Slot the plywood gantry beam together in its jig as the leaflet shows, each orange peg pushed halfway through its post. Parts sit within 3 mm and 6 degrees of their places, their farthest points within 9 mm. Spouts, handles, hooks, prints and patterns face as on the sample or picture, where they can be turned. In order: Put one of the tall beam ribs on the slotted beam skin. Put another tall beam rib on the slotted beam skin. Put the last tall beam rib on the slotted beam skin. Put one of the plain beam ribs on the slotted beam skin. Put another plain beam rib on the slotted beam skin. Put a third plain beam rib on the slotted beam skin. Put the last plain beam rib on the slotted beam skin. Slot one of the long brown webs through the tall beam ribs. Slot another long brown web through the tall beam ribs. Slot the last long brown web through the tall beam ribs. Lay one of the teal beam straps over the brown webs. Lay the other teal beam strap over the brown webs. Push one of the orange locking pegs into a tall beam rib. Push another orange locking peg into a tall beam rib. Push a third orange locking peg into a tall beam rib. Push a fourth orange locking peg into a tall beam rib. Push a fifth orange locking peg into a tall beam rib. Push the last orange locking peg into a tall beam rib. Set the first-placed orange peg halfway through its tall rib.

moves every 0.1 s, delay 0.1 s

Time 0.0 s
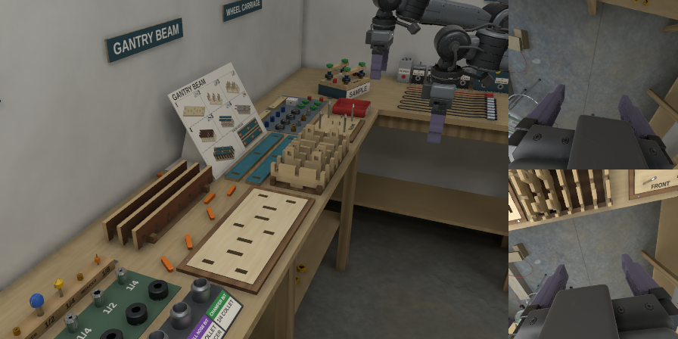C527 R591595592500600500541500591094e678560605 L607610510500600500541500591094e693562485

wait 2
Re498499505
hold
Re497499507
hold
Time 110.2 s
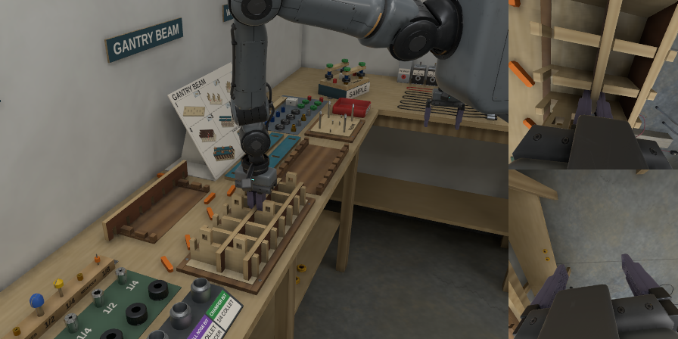C527 R665657636500600500596500472094e694621554 L498663507502600505591500459011e496523475

hold
hold
L500501500500500499517
hold
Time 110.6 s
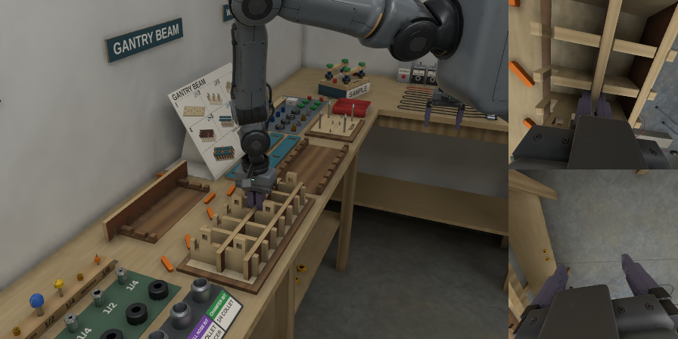C527 R665657636500600500596500472094e694621554 L498663507503600505591500459011e496523475

hold
hold
hold
hold
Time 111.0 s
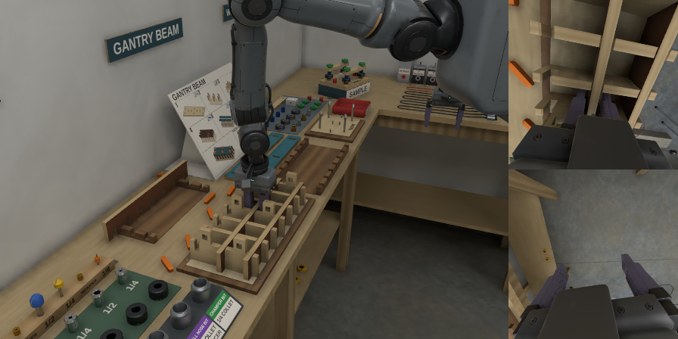C527 R665657636500600500596500472094e694621554 L498663507503600505591499459028e496523475

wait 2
L500492500
L499481500
L497466501
L493456504
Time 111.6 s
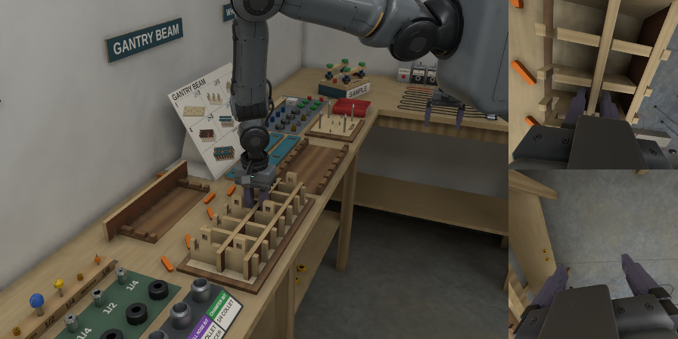C527 R665657636500600500596500472094e694621554 L497657507503600505591499459028e499516472

L475465511
L456481520499500501500
L446492525
L444498526499500500500
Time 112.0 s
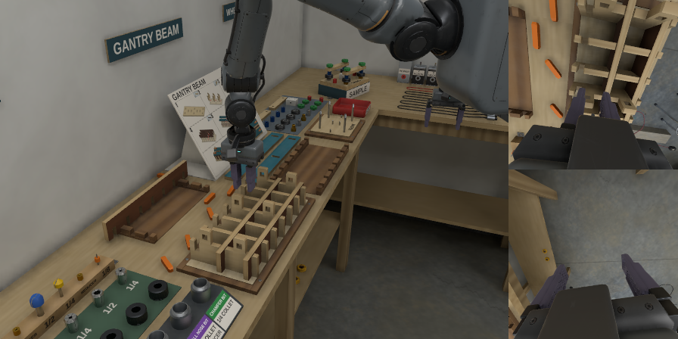C527 R665657636500600500596500472094e694621554 L487645512502600505591500459028e502511472

L444501526498500501500
L443501527
L442500527499500501500
L444500526499500501500
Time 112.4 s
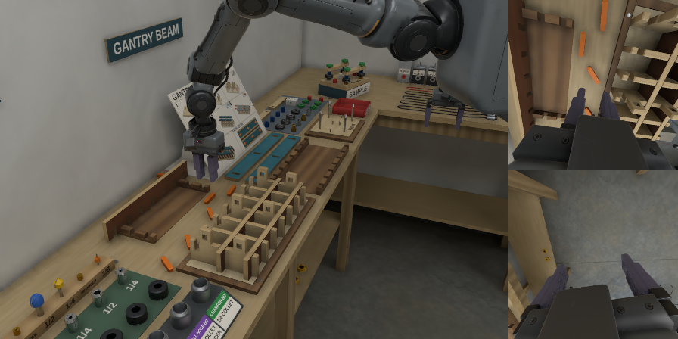C527 R665657636500600500596500472094e694621554 L459644525502600503591500459028e494527481

L456500520499500501500
L467501515499500502500
L470501512
L472501511499500501500e500553526
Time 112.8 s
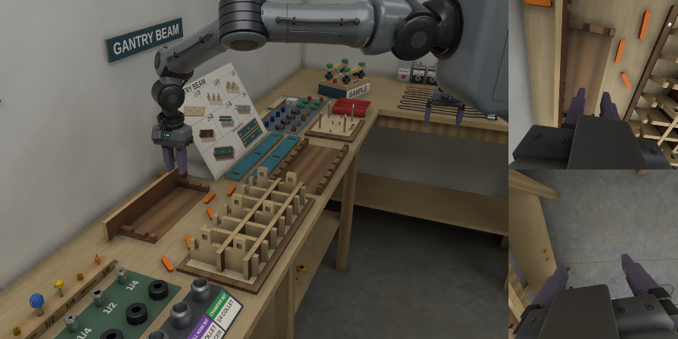C527 R665657636500600500596500472094e694621554 L440644533500600502591501459028e491547489

L481502508
L488502507
L492503503
L492503503499500501500
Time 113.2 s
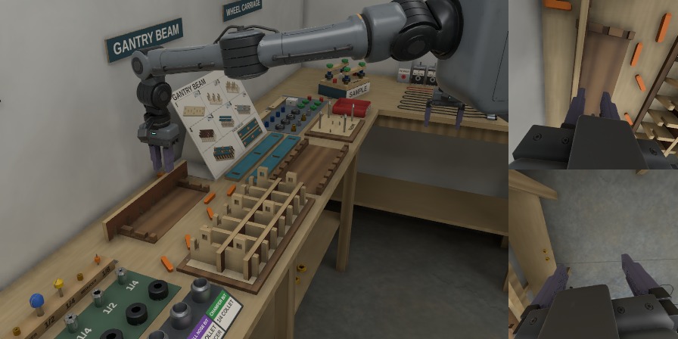C527 R665657636500600500596500472094e694620554 L433645536501600502591500459028e492557497

L491503503
L490502505500500501500
L479496506501500505500
L479497504501499505500
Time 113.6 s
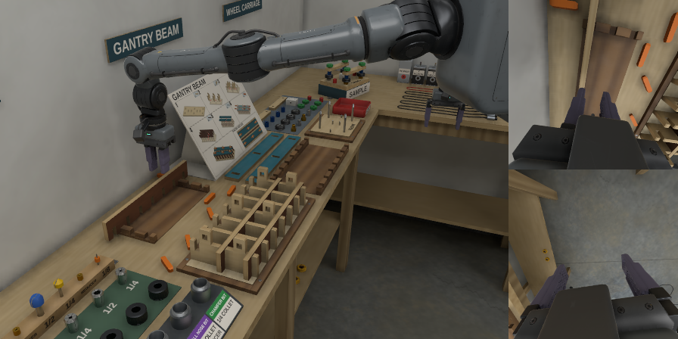C527 R665657636500600500596500472094e694620554 L430646537500600501591501459028e493560506

L498506502499500499500e505496532
L507512505498501497500e508502528
Re500500500 L503511505498501497500e501503502
L497506501498500498500e505502514
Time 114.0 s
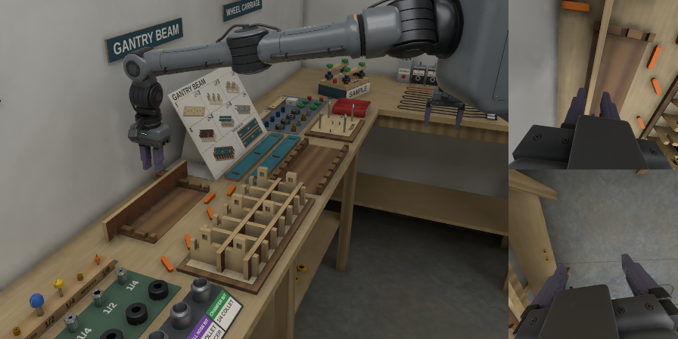C527 R665657636500600500596500472094e694621554 L426648540498600502591503458028e495560518

L497509495498499497500e508508520
L497512497e508511516
L499511499e495512469
Le492509463
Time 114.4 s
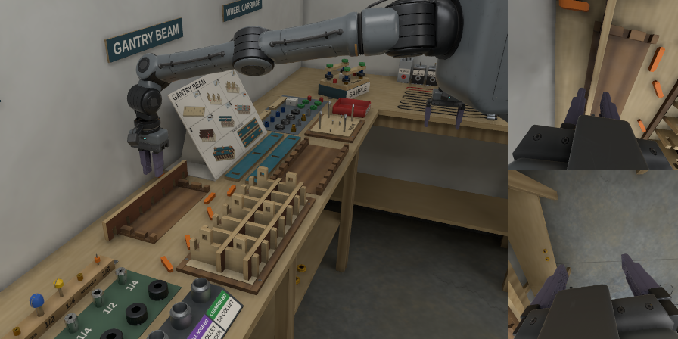C527 R665657636500600500596500472094e694621554 L425652540500600500591500459028e497562523

L498503498e491506461
L499503499e491507462
Le493508466
Le494509468
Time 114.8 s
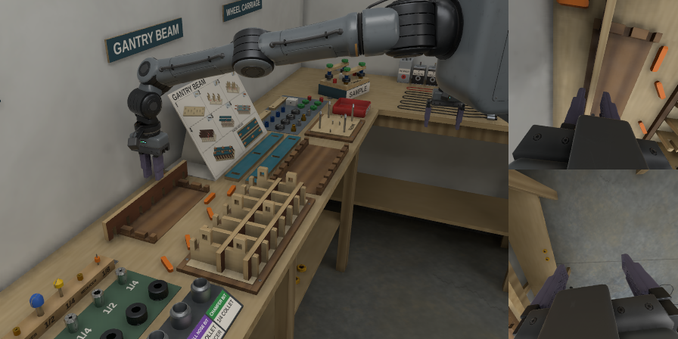C527 R665657636500600500596500472094e694621554 L425653539500600500591500459028e497562521

L500500500500500500500
L500500500
L500501500
L501505500
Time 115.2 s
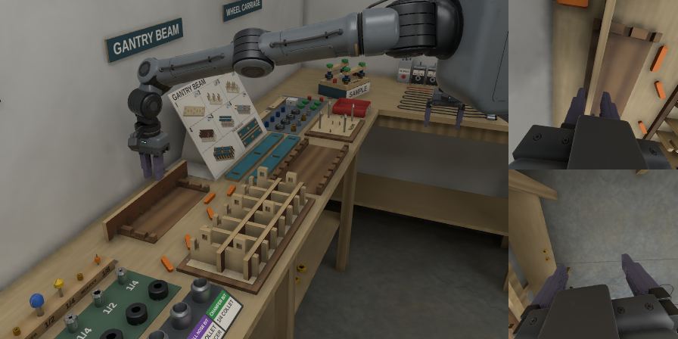C527 R665657636500600500596500472094e694621554 L426653539500600500591500459028e497562521

L501511499
L500519499
L500523500
L500520501
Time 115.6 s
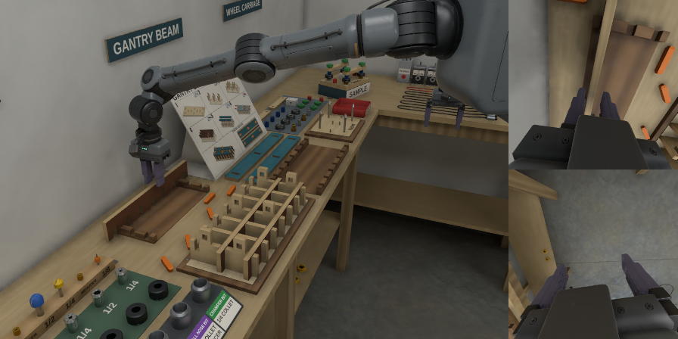C527 R665657636500600500596500472094e694621554 L426659539500600500591500459028e498565522

L499514501
L499507500
hold
hold
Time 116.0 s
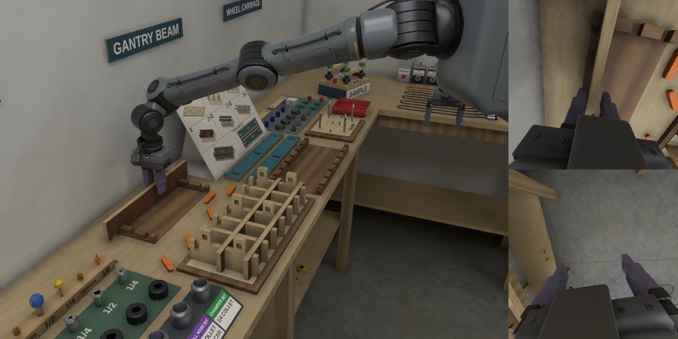C527 R665657636500600500596500472094e694621554 L426664540500600500591500459028e499570523

L500500500500500500472
hold
hold
hold
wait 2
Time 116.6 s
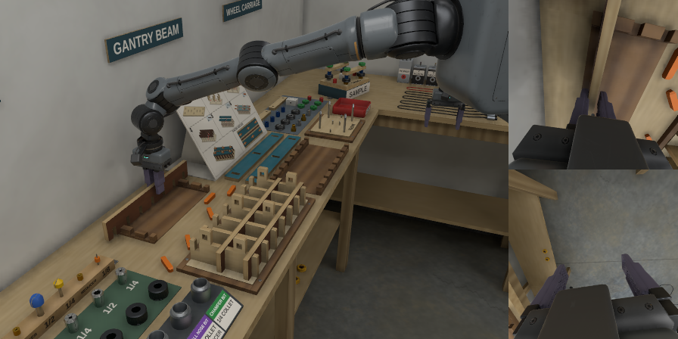C527 R665657636500600500596500472094e694621554 L426664540500600500591500459013e499570523

L501500499
hold
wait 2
L501493499
L502485498
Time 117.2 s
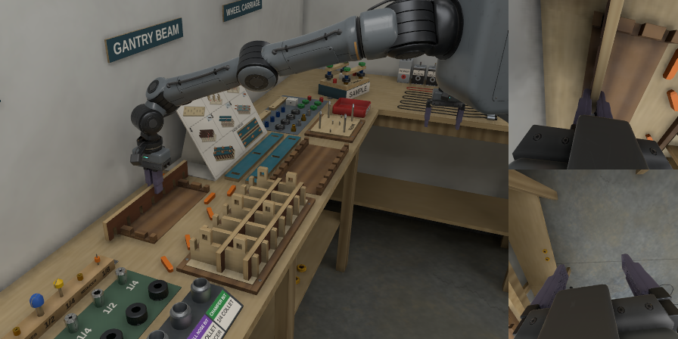C527 R665657636500600500596500472094e694621554 L425664540499600501591501459011e499569523

L506477496e485470480
L511470494e479458460
L516469492e482462449
L522477491
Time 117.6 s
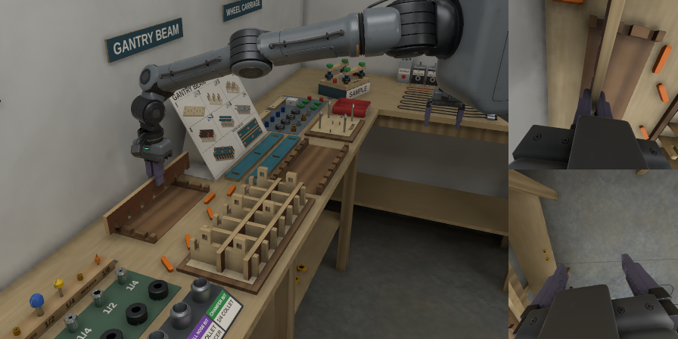C527 R665657636500600500596500472094e693620554 L428655538499600500591501459012e494559513

L527486489
L529489487
L537490484
L547490480
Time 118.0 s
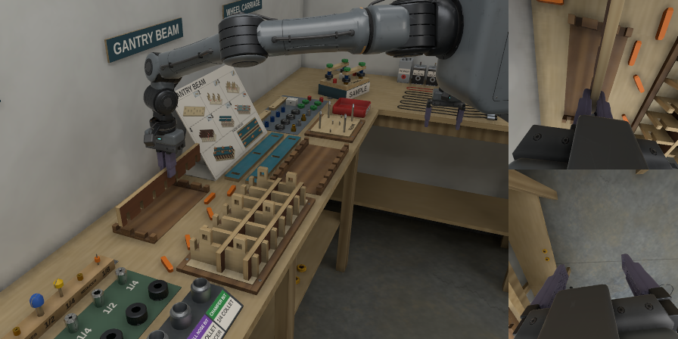C527 R665657636500600500596500472094e694620554 L439647533499600500591501459011e491548491

L552491477
L553491476e514487451
L554491476e516490456
L554491477e517490461
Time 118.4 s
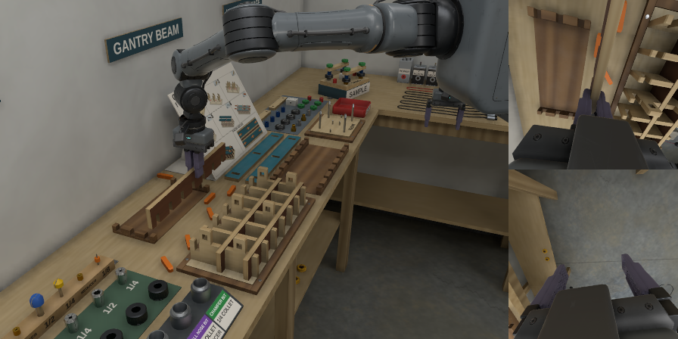C527 R665657636500600500596500472094e694621554 L463643523499600501591501459011e498540463

L548498480e515491470
L539507483e512495478
L524512489
L510513496
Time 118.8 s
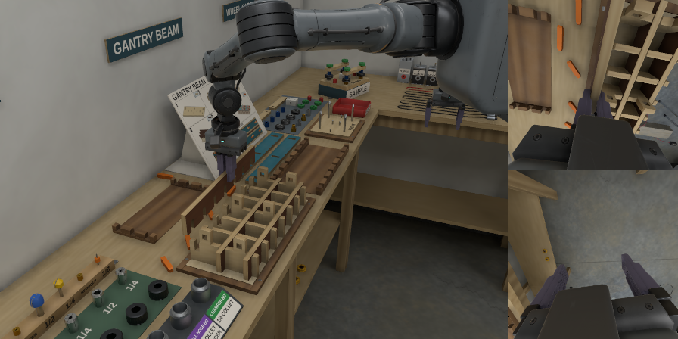C527 R665657636500600500596500472094e694621554 L480642515499600501591501459011e502537454

L502509500
L500505500
hold
hold
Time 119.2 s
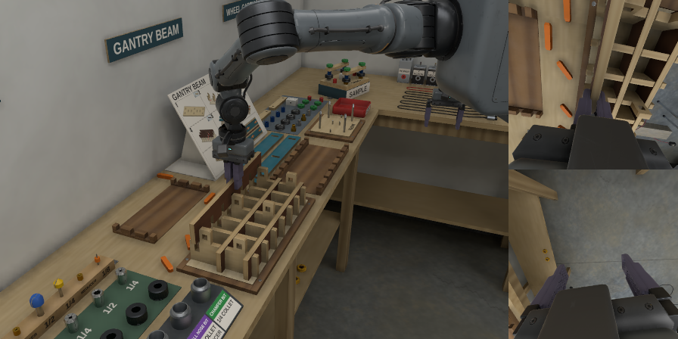C527 R665657636500600500596500472094e694621554 L483647514500600501591500459011e502538454

hold
L499506499498500501500
L498512498497500501500
L499515499497500501500
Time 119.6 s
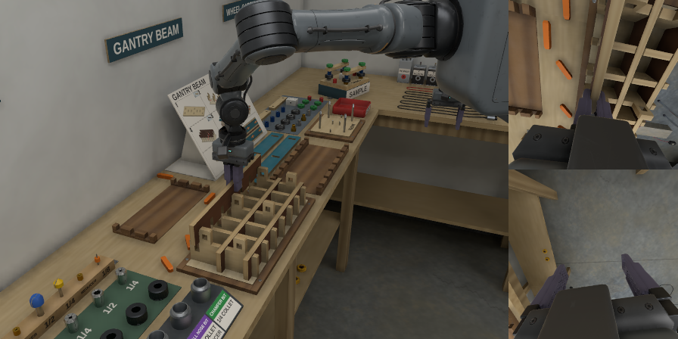C527 R665657636500600500596500472094e694621554 L483649513499600498591500459011e501538457

L500514500
L500510499
L500505499
hold
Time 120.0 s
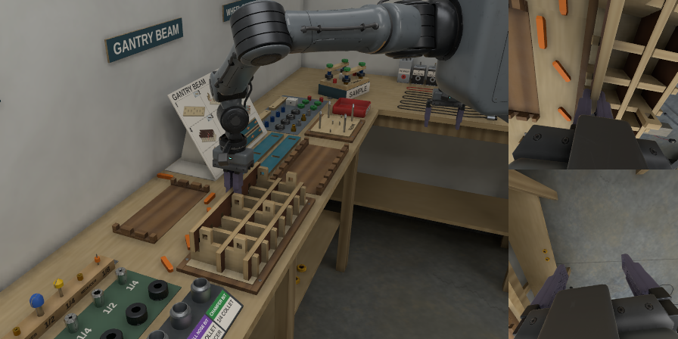C527 R665657636500600500596500472094e694621554 L483653513498600497591500459012e500539459

hold
hold
L500505500
L500509500
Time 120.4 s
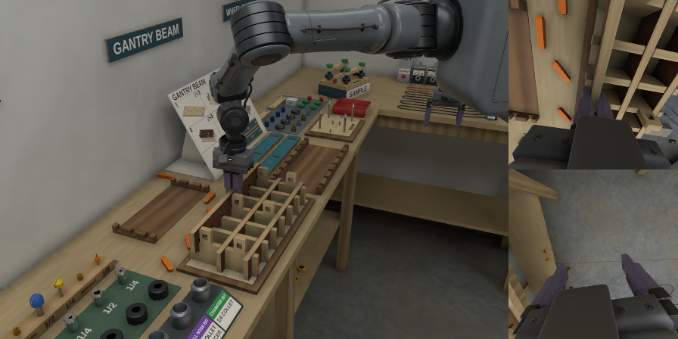C527 R665657636500600500596500472094e694621554 L483654513498600497591500459011e500539459

L500508500501497500500
L499504500501496500500
L500503499500501500500
L501503499500505500500
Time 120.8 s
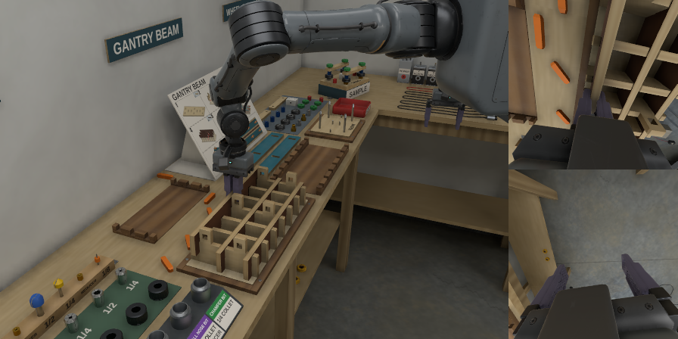C527 R665657636500600500596500472094e694621554 L483656513498600497592500460011e499539461

L500503499501503500500
L500503500501499499500
L499504500
L500505499
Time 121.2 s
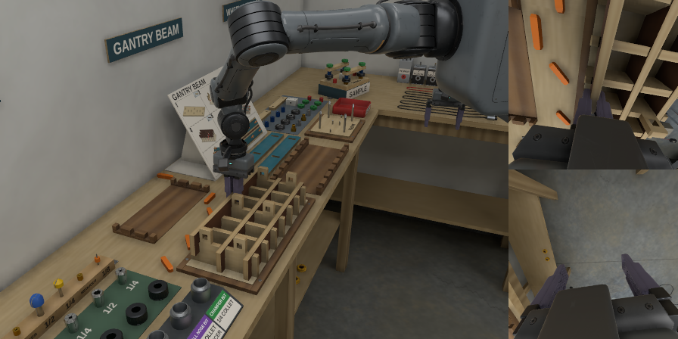C527 R665657636500600500596500472094e694621554 L483657513498600496591500459011e498540462

L500506499
L500507499
L499505499
hold
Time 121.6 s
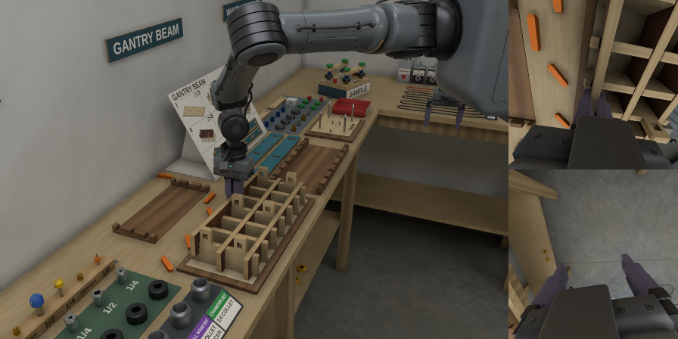C527 R665657636500600500596500472094e694621554 L483659514499600496591500459011e498540463

hold
L499500498502500499500
L499497499504500499500
L499494499504500498500
L500493499504500498500
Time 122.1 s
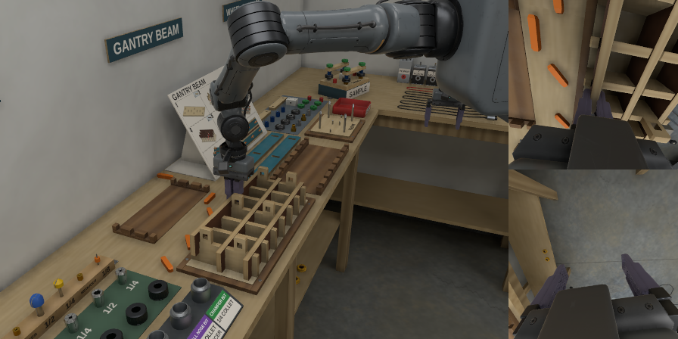C527 R665657636500600500596500472094e694621554 L483658514499600498591500459011e498540462

Le504500491
hold
L500501500
L500503500501499500500
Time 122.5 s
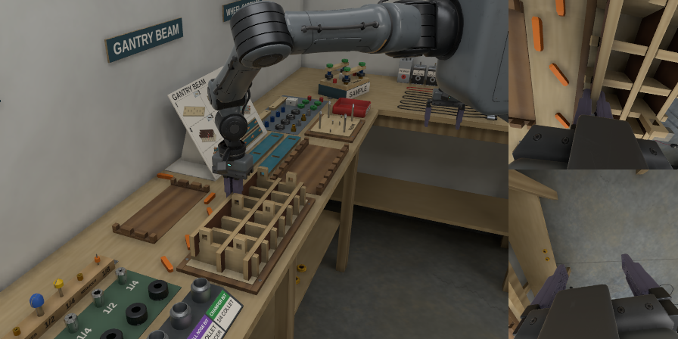C527 R665657636500600500596500472094e694621554 L483657513501600501591500459011e500539459

L500506501
L500507500501500500500
L500505500501500499500
hold
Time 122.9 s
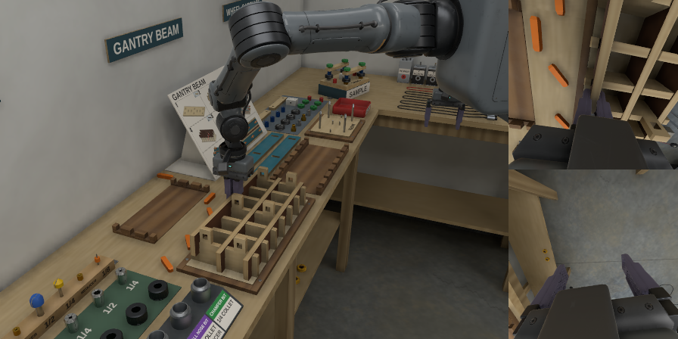C527 R665657636500600500596500472094e694621554 L483658514500600499591500459011e499540461

L500503499
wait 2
L499501499
L499500499502500499517
hold
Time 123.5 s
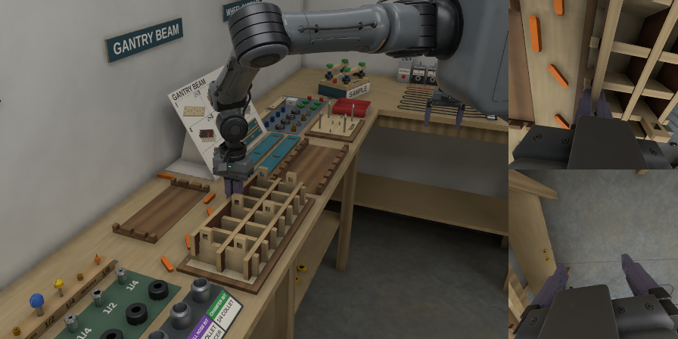C527 R665657636500600500596500472094e694621554 L483658514500600499591500459011e499540461

hold
hold
hold
hold
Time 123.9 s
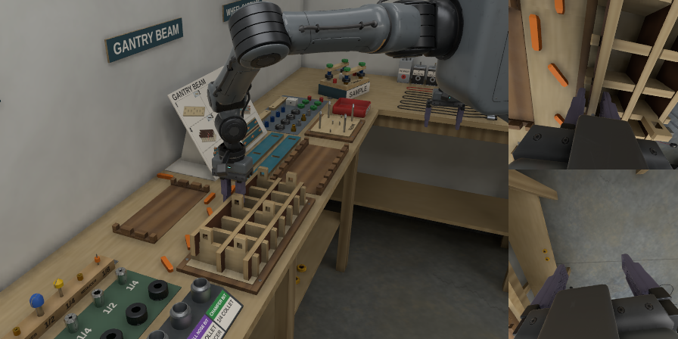C527 R665657636500600500596500472094e694621554 L483659513501600500591499459028e499540460

hold
hold
L501493500
L501485500
L500472500
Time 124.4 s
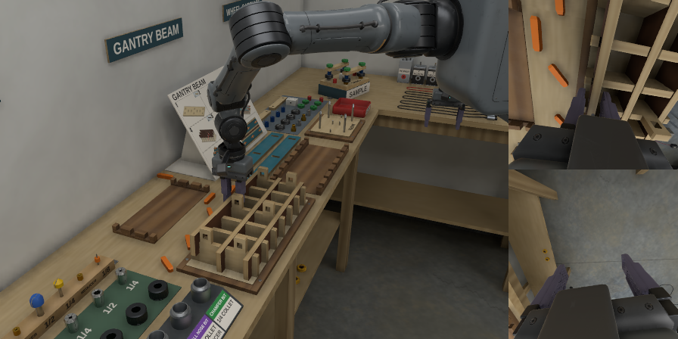C527 R665657636500600500596500472094e694621554 L483656514501600501591500459028e500539458

L498461498e511493480
L494458486
L489462473
L483476460
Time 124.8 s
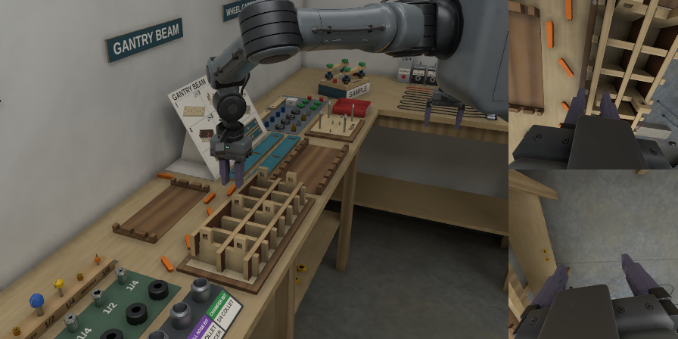C527 R665657636500600500596500472094e694620554 L482642511500600501591500459028e504536451

L479491452500500501500
L477499448e519492479
L478503450e515496484
L482515460e507502492
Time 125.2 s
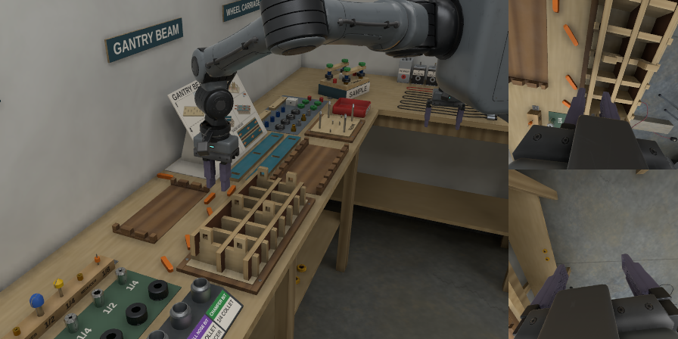C527 R665657636500600500596500472094e694620554 L473636491500600501591501459028e513530440

L487526472e499506500
L494524486e496507503
L498516495e496507503
L499508499e498505501
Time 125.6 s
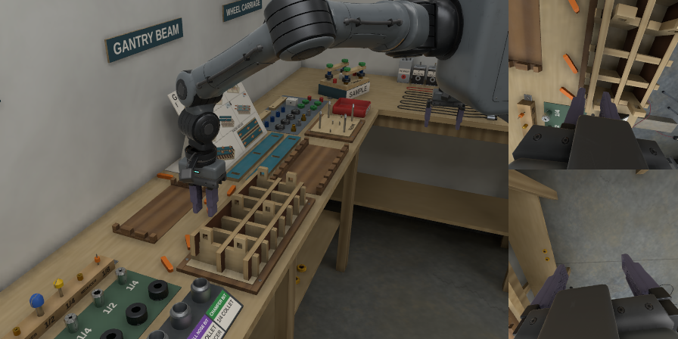C527 R665657636500600500596500472094e694621554 L467644478500600501591500459028e514532439

L500504500
hold
hold
hold
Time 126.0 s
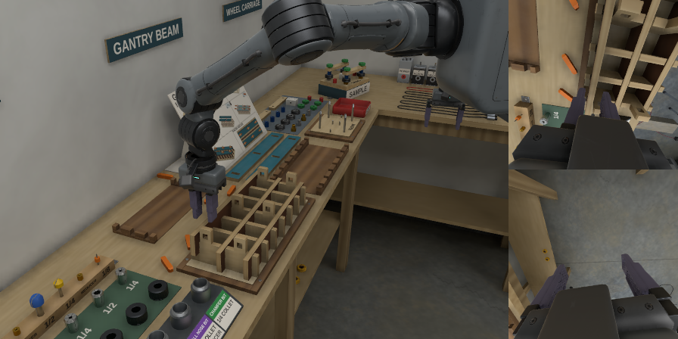C527 R665657636500600500596500472094e694620554 L467647478500600501591501459028e514533439

hold
L499506499499500500500
L499512499
L499518500
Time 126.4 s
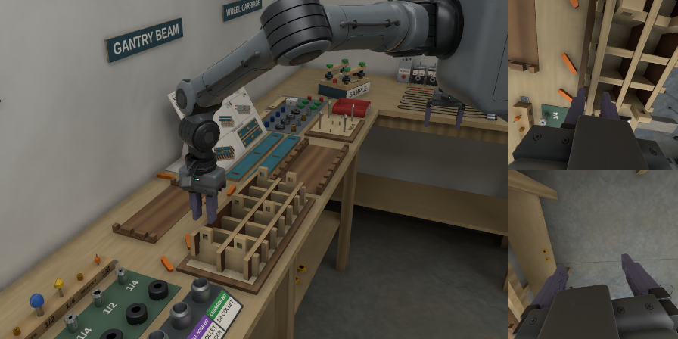C527 R665657636500600500596500472094e694620554 L467648478500600500591500459028e513534440

L498520499499500500500
L497514496
L497507494
L497504493
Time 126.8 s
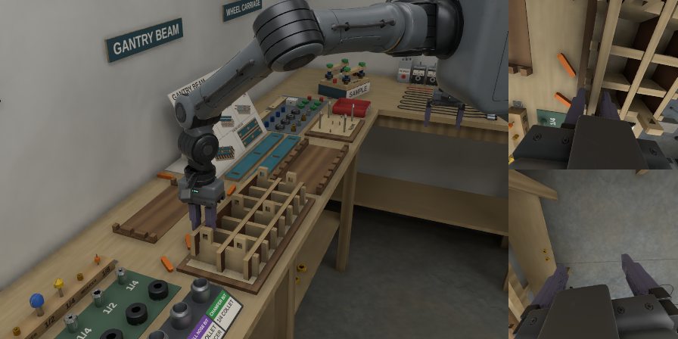C527 R665657636500600500596500472094e694620554 L466655476500600499591500459028e510537443

L498503495
L499502498
hold
hold
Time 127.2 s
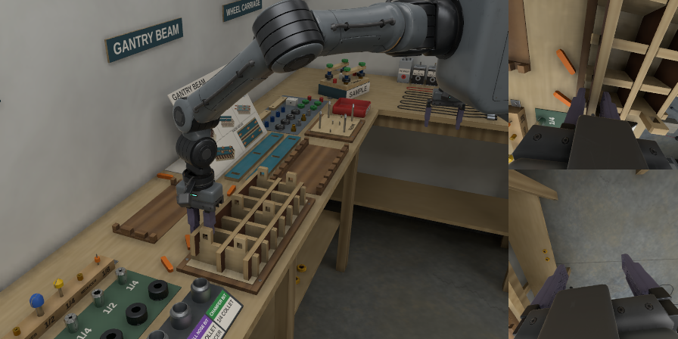C527 R665657636500600500596500472094e694620554 L465656475500600499591500459028e510537443

L499500499500500500472
hold
hold
hold
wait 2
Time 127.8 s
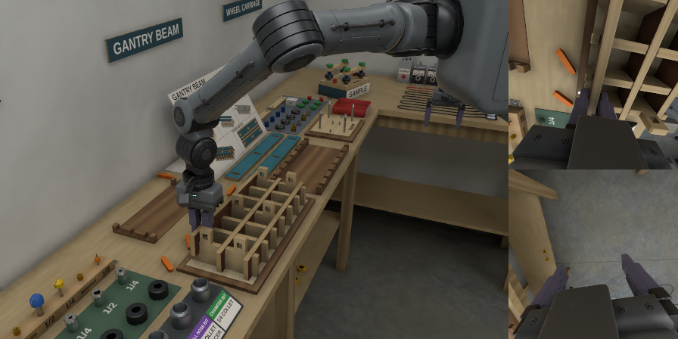C527 R665657636500600500596500472094e694620554 L465657475500600499591500459013e510537443

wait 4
L500502500
L500503501
L500505502
L501507502501499500500
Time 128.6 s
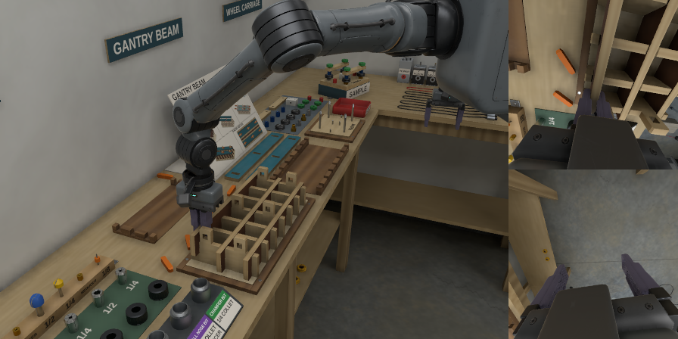C527 R665657636500600500596500472094e694620554 L465657475500600499591500459011e510537443

L501507502503499500500
L501504502503500499500
hold
hold
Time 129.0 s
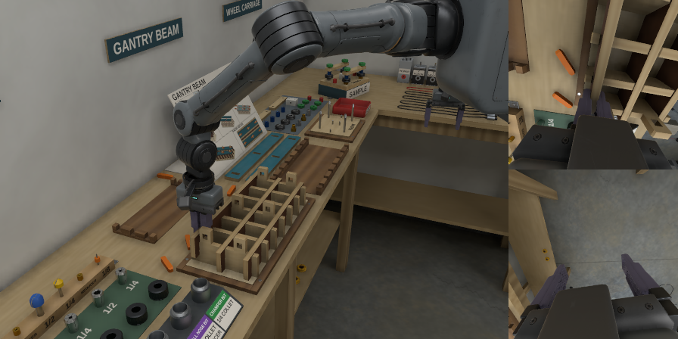C527 R665657636500600500596500472094e694620554 L465658475500600500591500459011e510538443

L501502503
hold
hold
L501507502
L501513501
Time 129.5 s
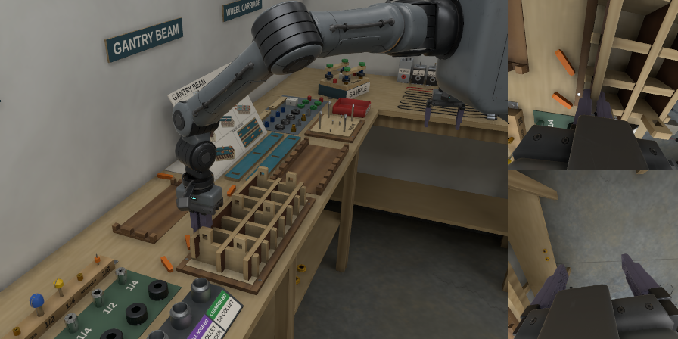C527 R665657636500600500596500472094e694620554 L465658475500600501591500459011e510538443

L501517500e498510501
L501519499502500499500
L501513500
hold
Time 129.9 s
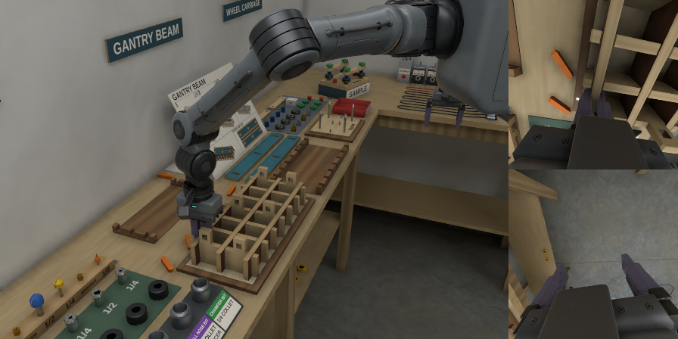C527 R665657636500600500596500472094e694620554 L465663475501600501591499459012e509541444

L500503500
L499501500
L499500500
hold
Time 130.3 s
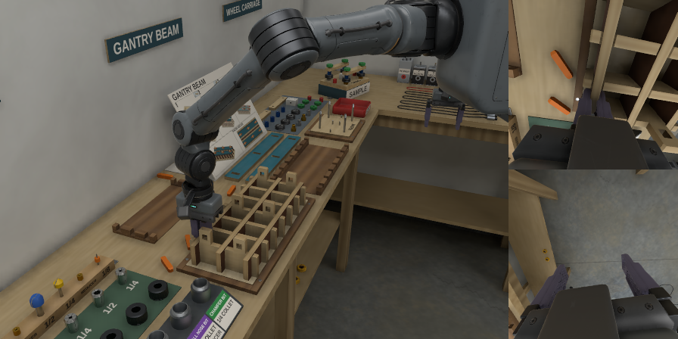C527 R665657636500600500596500472094e694620554 L465663475501600501591499459011e509541444

hold
L500504500
L501507500
L501509500
L501508500
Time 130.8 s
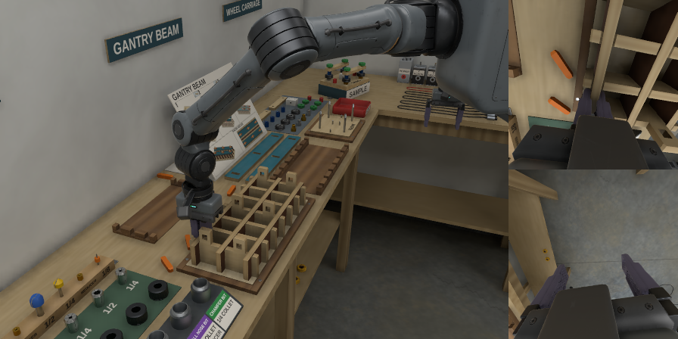C527 R664657636500600500596500472094e694620554 L465663475502600501591499459011e509541444

L500505500
L499501500
L499500500
hold
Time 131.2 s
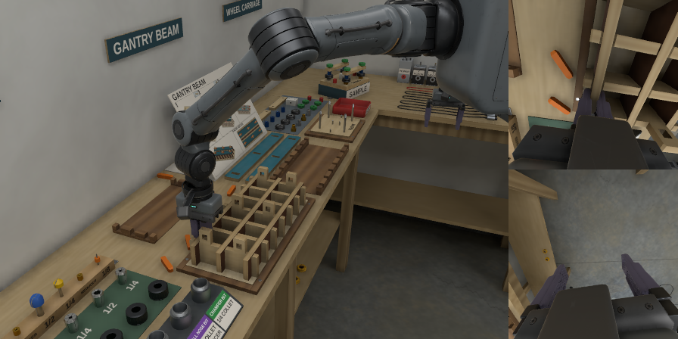C527 R665657636500600500596500472094e694621554 L465663475502600501591499459011e508541444

hold
L499500500501499500517
hold
hold
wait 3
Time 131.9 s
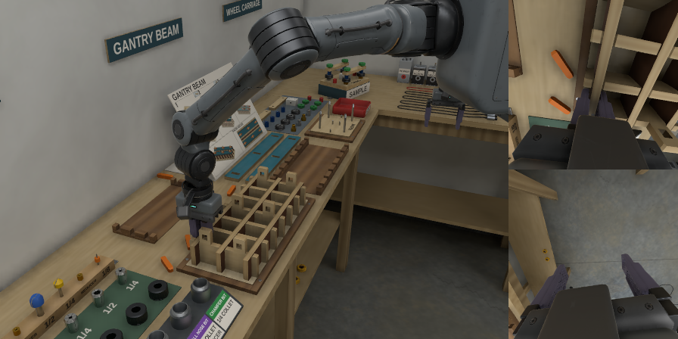C527 R665657636500600500596500472094e694620554 L465663475501600502591499459024e508541444

hold
hold
L500492500
L500481500
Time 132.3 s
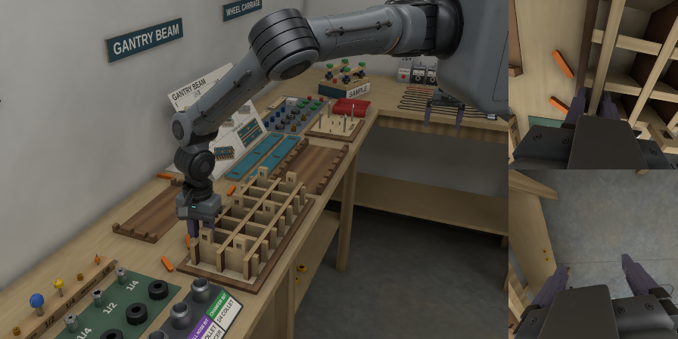C527 R665657636500600500596500472094e694620554 L465663475502600502591499460028e509541444

L500465500
L502452502500500500532e514479487
L506451515e512482490
L512459532e506487496
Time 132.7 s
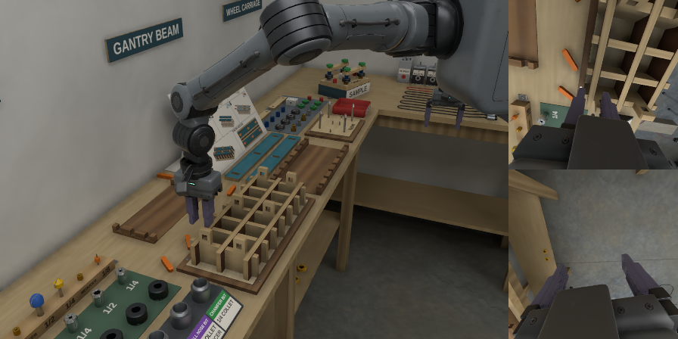C527 R665657636500600500596500472094e694620554 L466646476501600502592500460028e513534440

L517479547e494498507
L520497557
L522506562
L523507561
